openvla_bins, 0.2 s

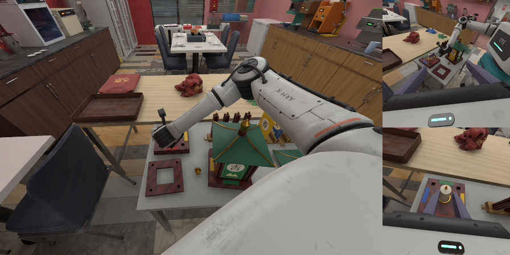R -104 17 688, -7 -5 100, 100 -7 7, 40. L -383 61 184, 73 -6 68, 66 28 -69, 128. Base. Head -32 45. Camera 609, 0 -71 -71

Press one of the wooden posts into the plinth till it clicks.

139 117 110 121 117 114 80 128 128 128 128 128 128 255 128 128 128 128 128
